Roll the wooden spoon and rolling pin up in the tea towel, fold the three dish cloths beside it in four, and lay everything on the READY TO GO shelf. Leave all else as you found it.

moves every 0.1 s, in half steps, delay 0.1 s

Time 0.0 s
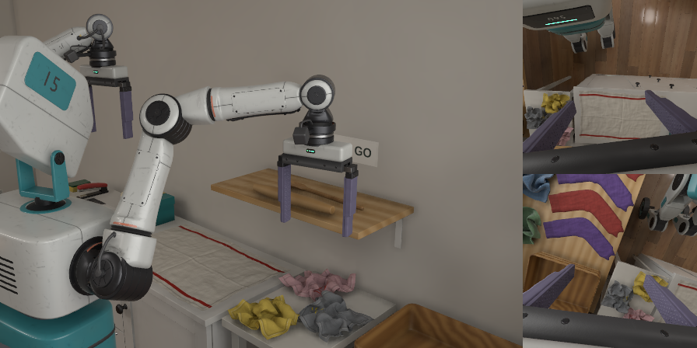C517 R525603504500600500417500556128e452550514 L400575595500600500417500556128e338544573

hold
R502502497
R506506481492504502500
R513512452481508505500e527508501
R520518424470512508500e542514499
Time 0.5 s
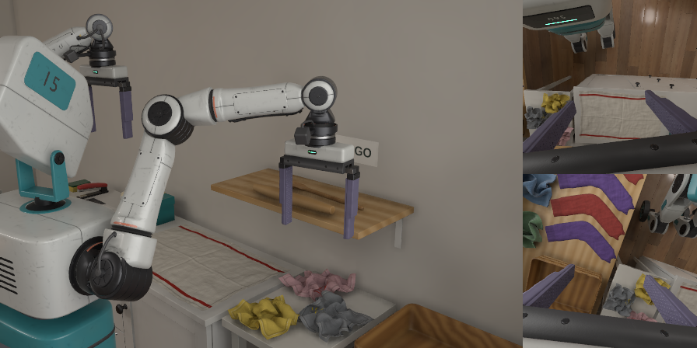C517 R526604501499600496418502557128e453550515 L400575595500600500417500556128e338544573

R526518395457516510500e556522499
R529512369446520513500e569532500
R529500353436524514500e578538496
R527486343429524515500e582546494
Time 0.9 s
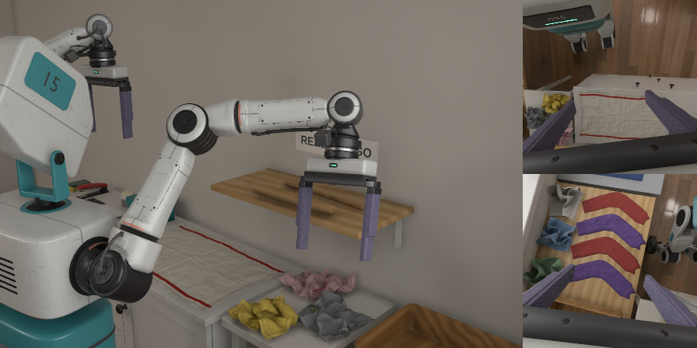C517 R531607476487592463426515565128e465555514 L400575595500600500417500556128e338544573

R523466343425522515500e581554491
R521446351421522513500e577560486
R518432368421520513500e571560481
R516424392426516513500e561558482
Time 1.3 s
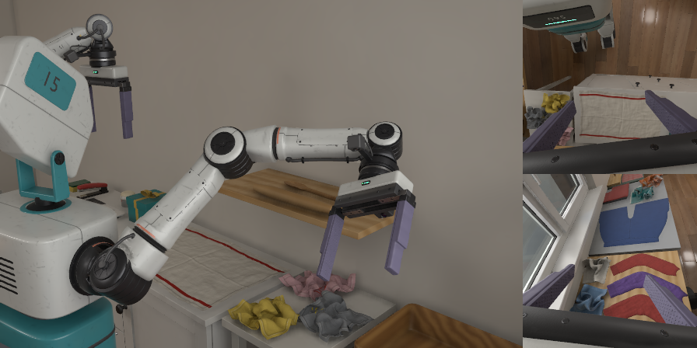C517 R536598443468557424434544561128e483566511 L400575595500600500417500556128e338544573

R515422417434512511500e551554483
R514428439442508508500e539548483
R511442460454506508500e530538485
R508460477469504505500e520526489
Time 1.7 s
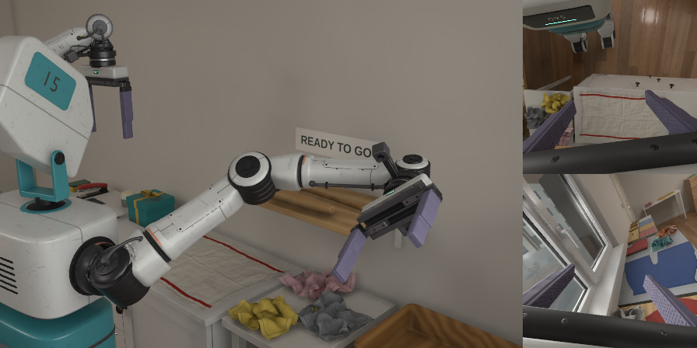C517 R539583426457515411434563542128e494578506 L400575595500600500417500556128e338544573

R506480490485500503500e511512497
R502494497495500501500e502504501
hold
hold
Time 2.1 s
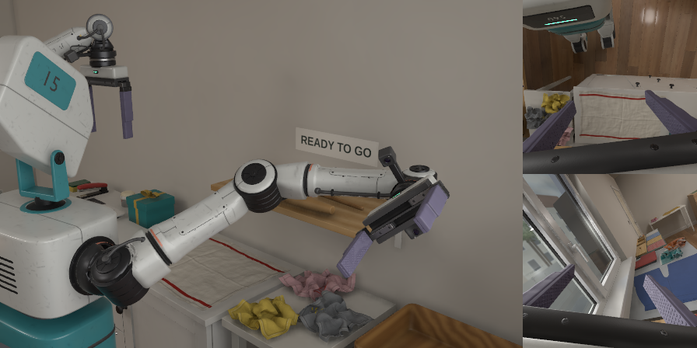C517 R540579424456504410433565536128e497581505 L400575595500600500417500556128e338544573

hold
R497492498496502502500
R493482496491504504500
R490472494484506504500
R486464497478508506500
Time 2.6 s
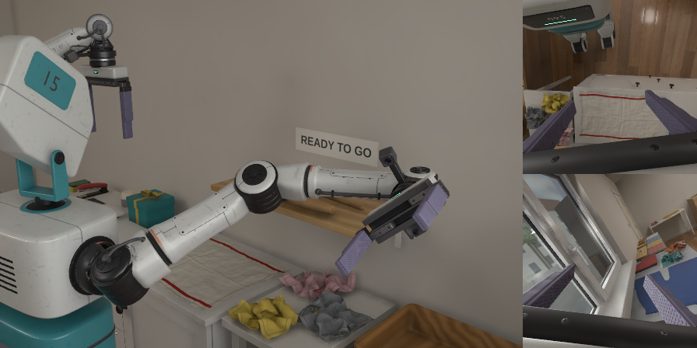C517 R539577424455501411433565535128e498582505 L400575595500600500417500556128e338544573

R484458500474512508500
R482452503471514511500
R483452506471514511500e508522498
R481452512469512510500e509518500
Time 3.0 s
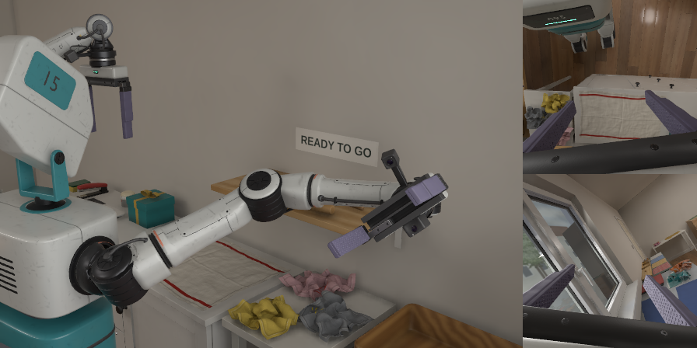C517 R536568424448482416431567528128e500587505 L400575595500600500417500556128e338544573

R481452517469512510500e508520502
R484454521469512510500e508520502
R484454523469512510500e507520504
R486456529467510509500
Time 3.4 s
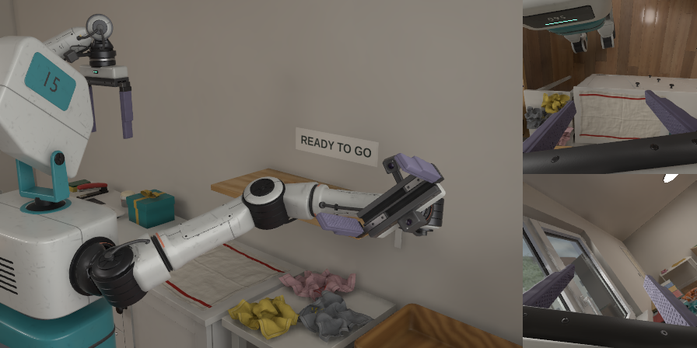C517 R532558427443460428428567519128e501591505 L400575595500600500417500556128e338544573

R490454542467508506500
R494452559467508506500
R498452572467508506500
R501456583467506506500
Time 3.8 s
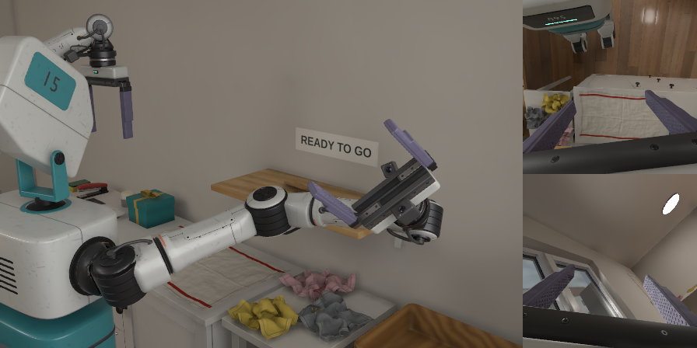C517 R530547436442440445425566507128e502596507 L400575595500600500417500556128e338544573

R505460593467506506500e495518520
R506464598467506506500
R505472595467506506500
R506482594467506506500e503548515
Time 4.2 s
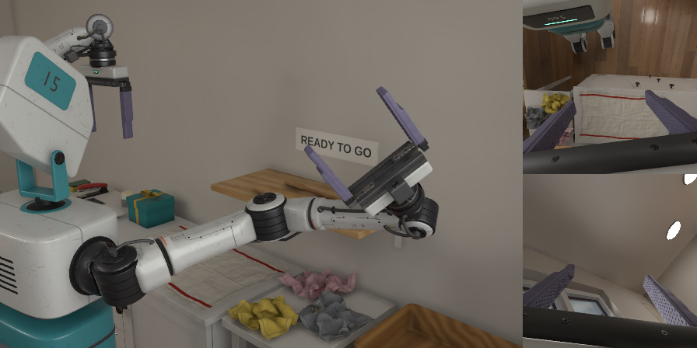C517 R530538456443426464422563494128e502601512 L400575595500600500417500556128e338544573

R509496593469504505500e500550516
R514508593471502506500e497544517
R516520597471500506500e498548515
R521530600471498506500e499558511
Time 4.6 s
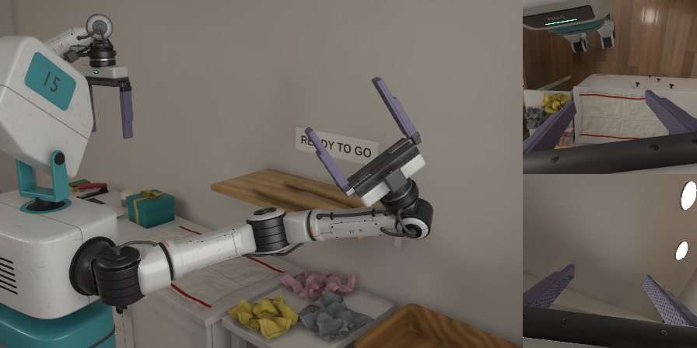C517 R533537476446417484419556482128e502611516 L400575595500600500417500556128e338544573

R525540602474498506500e496554507
R526544604472500505500e497554498
R521544604472500505500e499552495
R517546599471500506500e496546500
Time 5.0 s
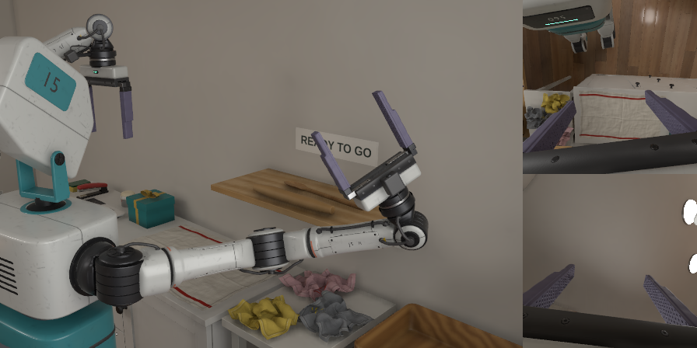C517 R538545499450413502417547470128e501623517 L400575595500600500417500556128e338544573

R510544596471498506500
R501538591472498505500
R489528579472500505500
R476518569472500505500
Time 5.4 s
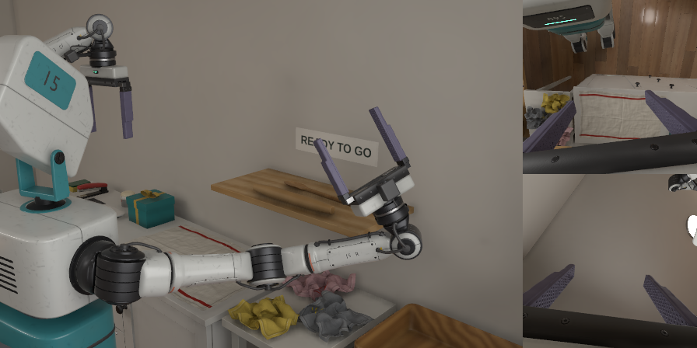C517 R540554520454413519415536460128e499632518 L400575595500600500417500556128e338544573

R458508561476500493500
R442502557480502479500e498512499
R432496555482502471500e505510487
R428494558483502469500e506504490
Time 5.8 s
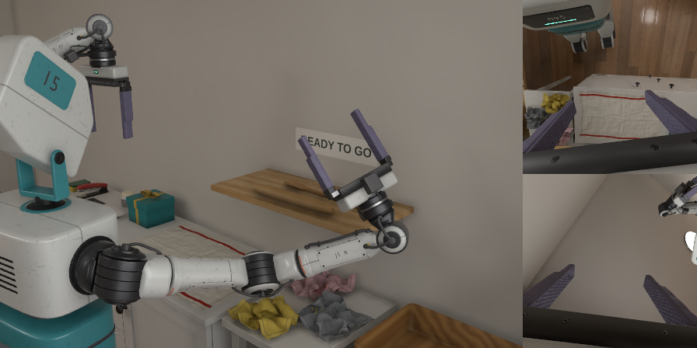C517 R532557534450421535417532455128e496638521 L400575595500600500417500556128e338544573

R425490559483502469500e506500490
R422490559481502469500
R426492557480502470500
R431492553482502471500e509482492
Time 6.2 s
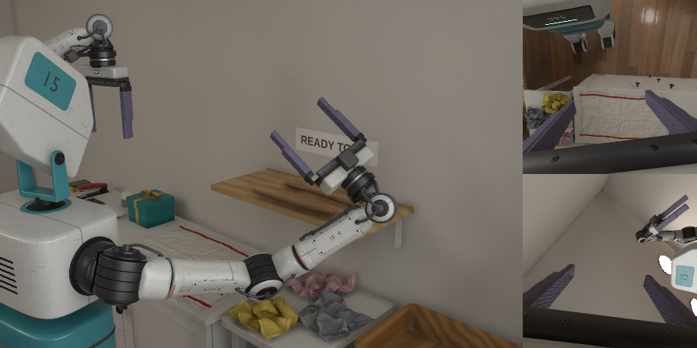C517 R515555547434440546425544451128e498638519 L400575595500600500417500556128e338544573

R440496549482502471500e514478483
R447502544482502471500e519472479
R456508541482506471500e517470482
R462514538485508470500e515472481
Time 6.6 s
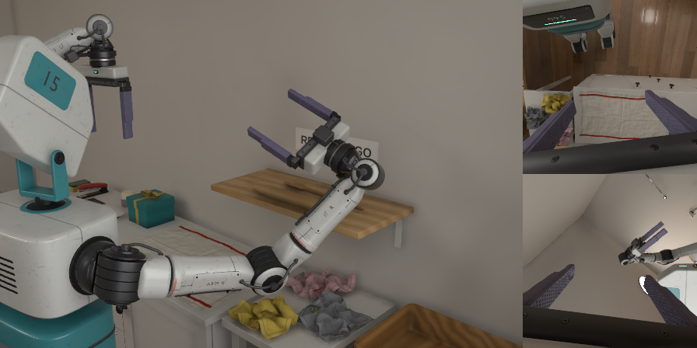C517 R502554558424463553435552445128e500633516 L400575595500600500417500556128e338544573

R466522536485510470500e514478480
R470528533484510472500e512482479
R470532532484510472500e513482477
R474534529482510471500e512480475
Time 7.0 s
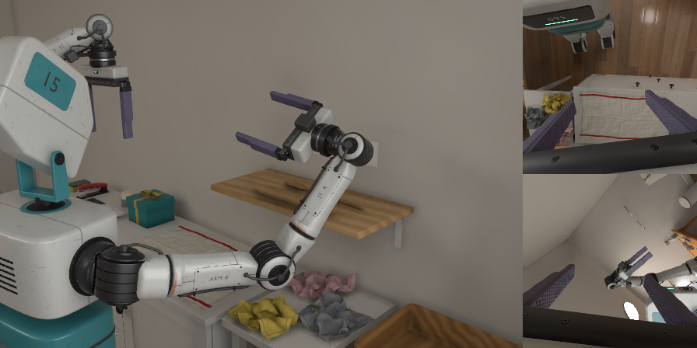C517 R494558567422487562444559442128e503627512 L400575595500600500417500556128e338544573

R479536525482510471500e511478476
R484538521485508470500e511478472
R489538515485508470500e514474464
R497536510484510472500e512472467
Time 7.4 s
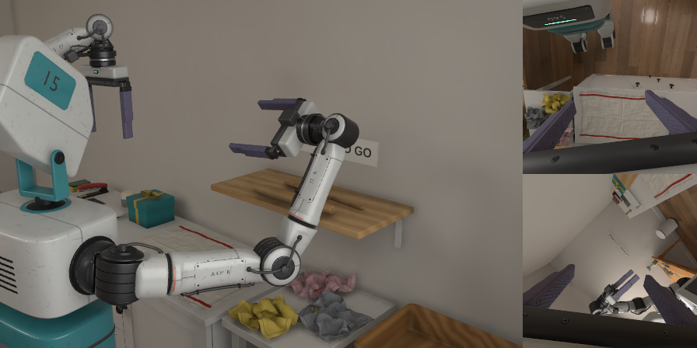C517 R489566572427512567453562437128e506623507 L400575595500600500417500556128e338544573

R505536503484514472500e513472466
R512538502484514472500e508474461
R522540501484516475500
R530540501484516475500e505478471
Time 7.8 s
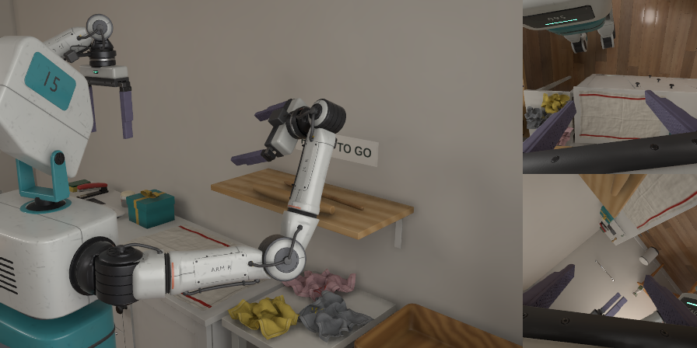C517 R490575574438535570461563433128e508617499 L400575595500600500417500556128e338544573

R532540500485516473500e505476471
R533538498484516472500e503472470
R533534494483516474500e502470469
R534528489484516475500e501470470
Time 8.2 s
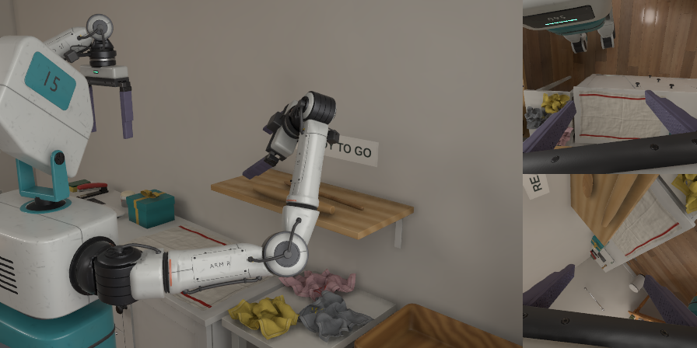C517 R496583574456555571465563430128e509612493 L400575595500600500417500556128e338544573

R533522487484514475500e499466474
R529516482483514474500e497462482
R528512479480516475500e494462483
R527508476479516476500e493462489
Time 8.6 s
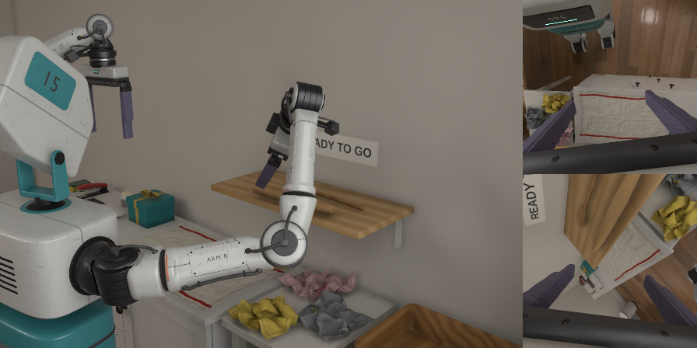C517 R503589571475570567469560426128e509605487 L400575595500600500417500556128e338544573

R530506471479514476500e492462491
R532508468479514476500e491464488
R534506464479516476500e490466485
R535504463479516476500e490470485
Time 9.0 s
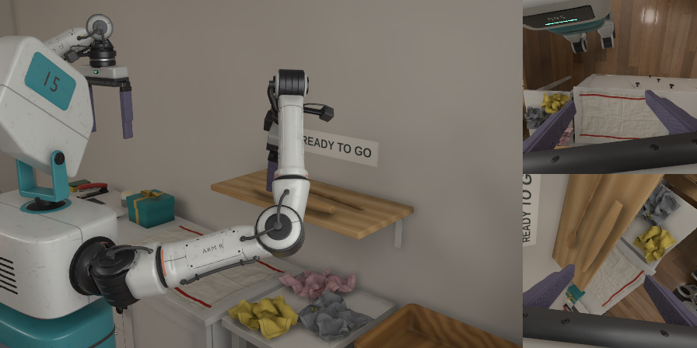C517 R510590565496583556470553420128e507596484 L400575595500600500417500556128e338544573

R534504460481514477500e491472483
R535504458481514477500e490470478
R533502459482514478500e488468472
R526502462483512481500e486470471
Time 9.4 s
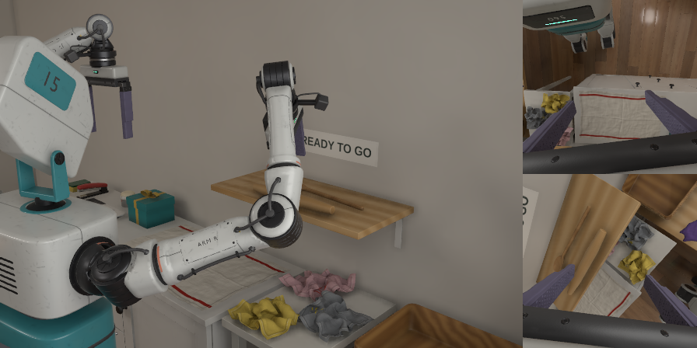C517 R518591556517589542469545416128e505590480 L400575595500600500417500556128e338544573

R520502470487508486500e489476480
R515500478492506491500e492486486
R509500489e496492495
Re498496499
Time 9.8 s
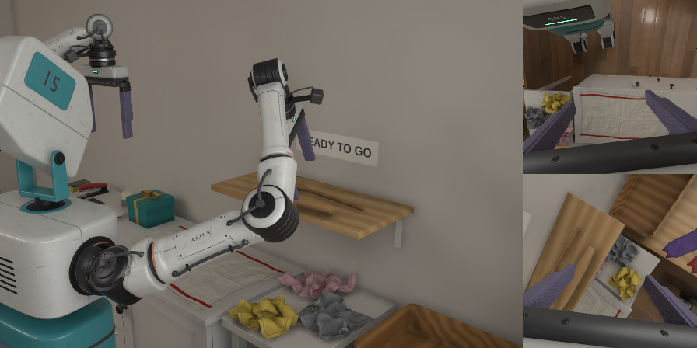C517 R522592549529590532468541414128e502585475 L400575595500600500417500556128e338544573

hold
R499500502500500500500
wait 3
R499500502
hold
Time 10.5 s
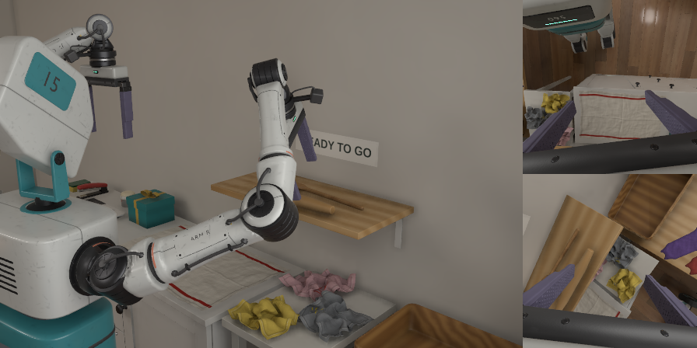C517 R523592549530590531468540414128e502584475 L400575595500600500417500556128e338544573

hold
hold
B500500502
B500500508
B500500517
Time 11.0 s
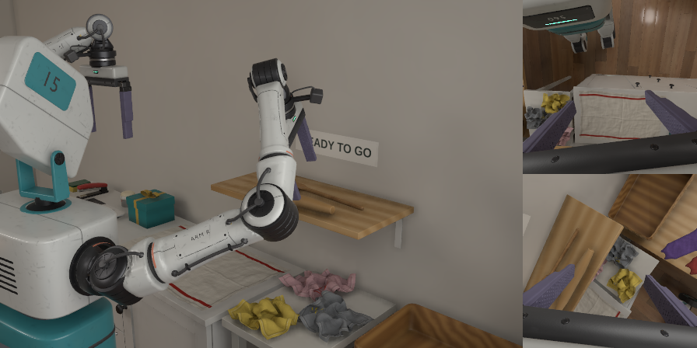C517 R522592549530590531468540414128e502584476 L400575595500600500417500556128e338544573

B500500527
R499498502 B500500536
L497500501 B500500544
R499500502 B500500551
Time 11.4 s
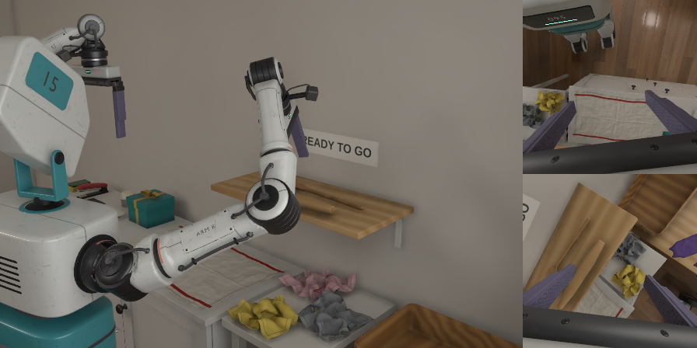C517 R519592560527590533475540412128e504584485 L393575597500600500413500549128e333544570

B500500558
R499500502 B500500564
B500500569
R497500501 B500500573
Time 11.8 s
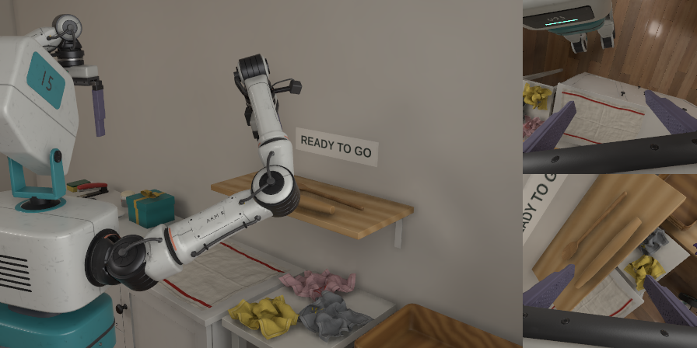C517 R507592584521590537490540409128e505584508 L377575598500600500406500533128e322544561

B500500577
B500500579
B500500581
B500500581
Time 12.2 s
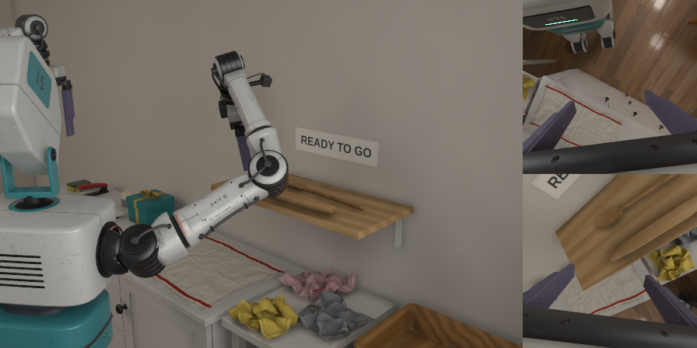C517 R485592613512590541511540409128e501584538 L355575596500600500401500511128e310544548

B500500580
B500500578
B500500575
B500500571
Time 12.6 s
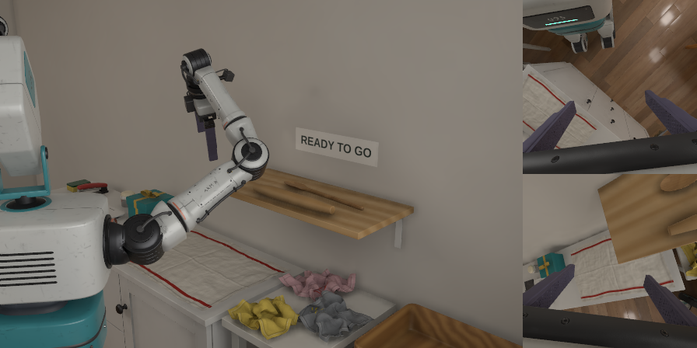C517 R455592636502590543533540415128e489584568 L333575588500600500401500486128e302544530

B500500566
B500500560
B500500553
B500500546
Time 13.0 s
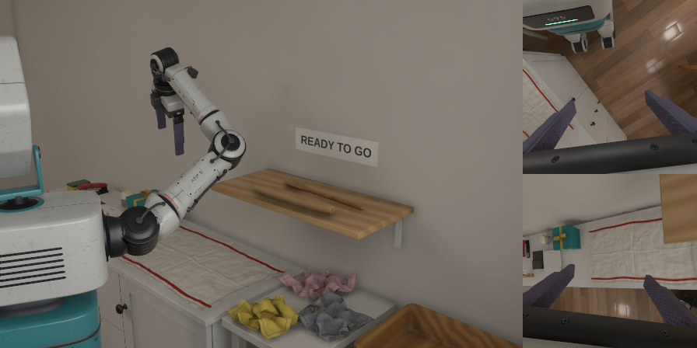C517 R427592650493590542550540423128e474584590 L317575578500600500406500466128e298544515

R502500501 B500500539
B500500530
R503500499 L502500501 B500500521
B500500512
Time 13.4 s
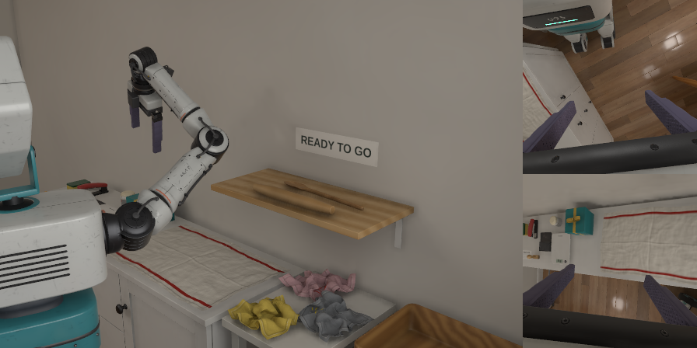C517 R409592655488590541559540430128e463584601 L309575571500600500411500455128e298544506

R503500499 B502500504
B511500500
B524500499
B538500500
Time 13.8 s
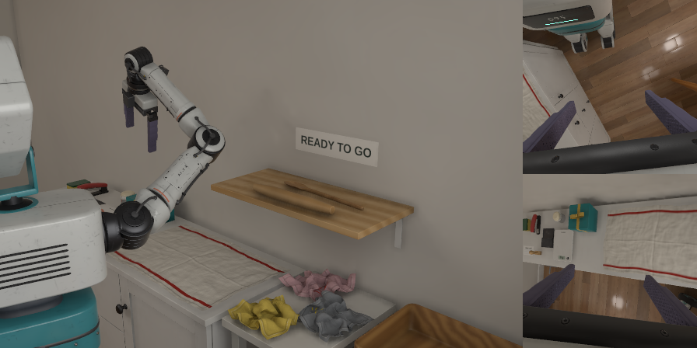C517 R406591656487590541560540431128e461584604 L307575570500600500412500453128e297544506

B549500500
B557500500
B560500499
B560500499
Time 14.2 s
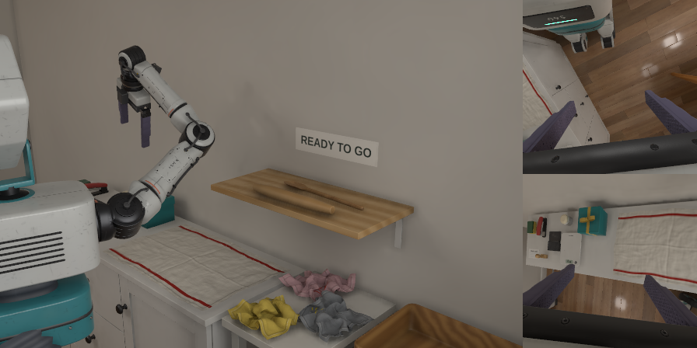C517 R396591675487590541560540431128e452584622 L298575588500600500412500453128e288544523

B556500500
B549500500
B538500500
B525500500
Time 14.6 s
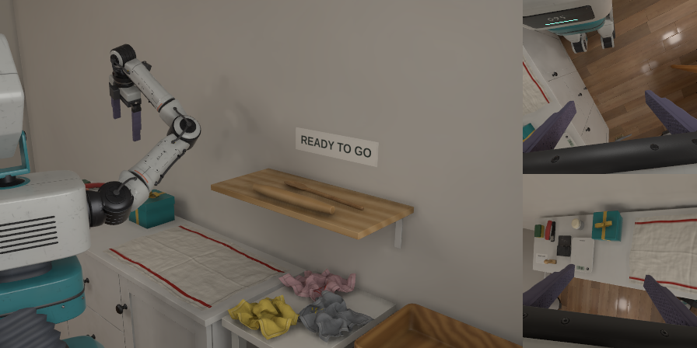C517 R385592697487590541560540431128e440584644 L286575611500600500412500453128e276544545

B511500500
B503500495
B502500486
B505500474
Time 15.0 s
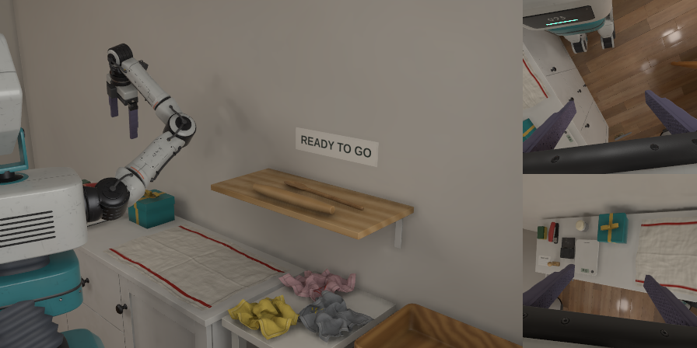C517 R382592703487590541560540431128e437584650 L283575617500600500411500454128e273544552

R502502504 L500502504 B509500463
B512499452
R503500499 L502500501 B514499443
R503500499 L503500502 B515499436
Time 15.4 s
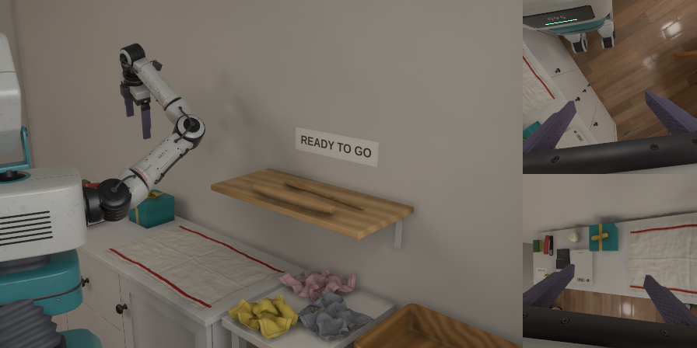C517 R397592701492590542552540425128e446584643 L289575627500600500407500464128e272544563

B516499430
B517499426
B518499423
B518499423
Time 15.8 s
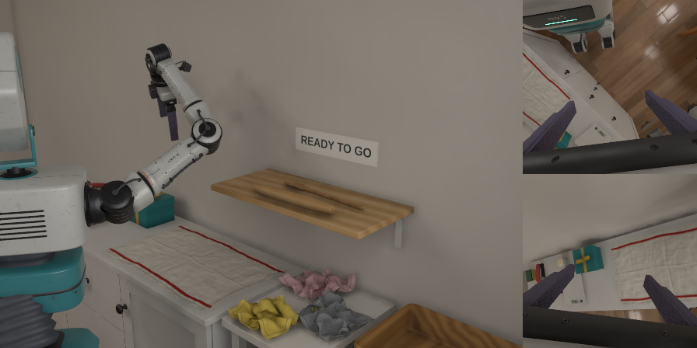C517 R425591695500590543535540416128e460585627 L304575645500600500401500484128e274544586

B517499425
R501500498 B516499428
B515499433
R500500500 B514499440
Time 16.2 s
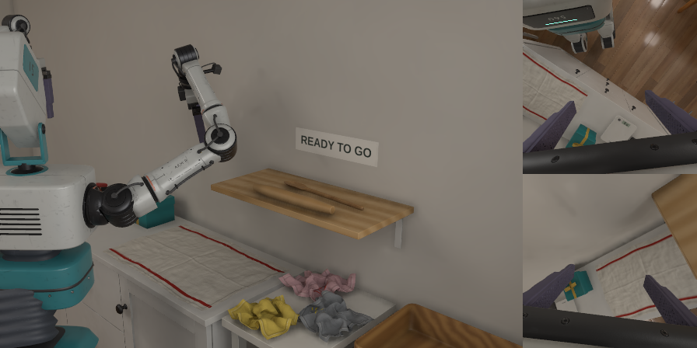C517 R453592681510590542515540410128e472585607 L324575660500600500400500507128e281544610

B512499448
B510499457
B507500468
R497500501 B505500480
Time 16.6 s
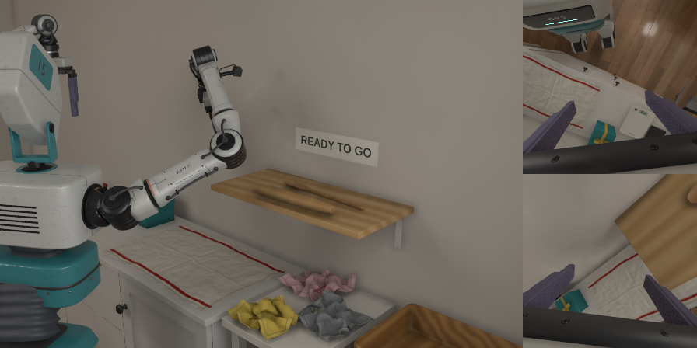C517 R471592668517590540500540408128e477585591 L340575668500600500403500523128e289544626

L496500500 B502500492
R498498503 B500500498
B500500499
B501500496
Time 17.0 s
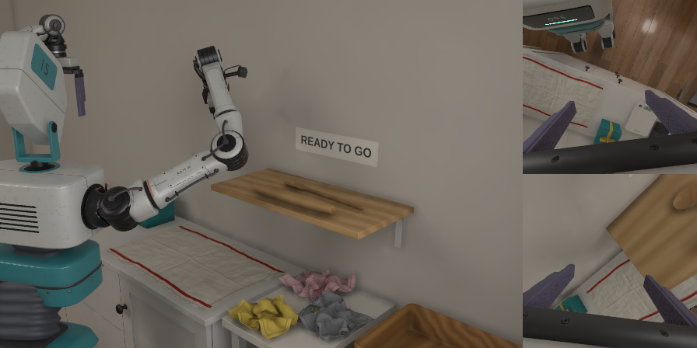C517 R474592664518590539497540409128e478584588 L343575669500600500404500527128e291544629

R500502500 B502500494
B502500493
B502500491
B502500489
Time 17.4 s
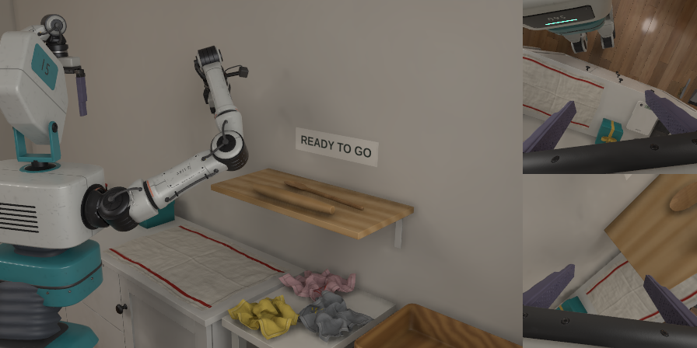C517 R475592663519590539495540409128e478584587 L345575670500600500404500528128e292544630

B503500488
B503500488
B503500487
B503500485
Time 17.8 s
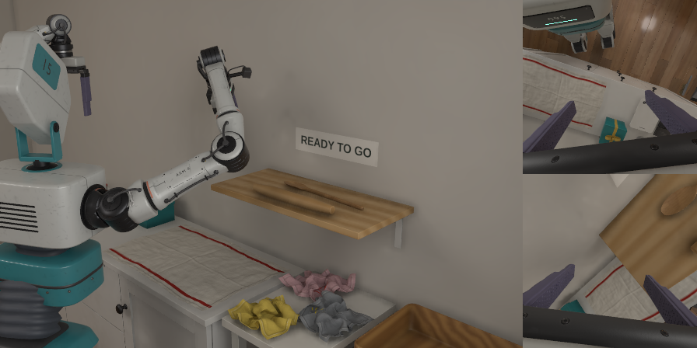C517 R479592660520590538492540409128e479584583 L348575671500600500405500531128e294544633

B504500484
B504500483
B504500483
B504500483
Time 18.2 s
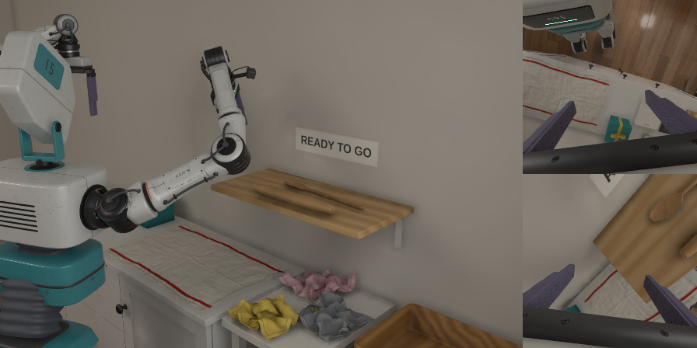C517 R483592655522590537488540409128e479584579 L353575673500600500407500536128e298544637

B504500483
B504500483
B504500483
B504500483
